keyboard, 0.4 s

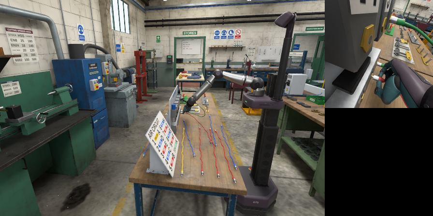R 210 651 1808, -40 91 8, 19 0 98, 0, tips 16 37 106, 18 59 108, 6 45 62, -10 43 56, -22 41 51. Base. Camera 709, -1 31 95, 100 2 0

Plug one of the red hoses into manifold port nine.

> a6 r1 x1
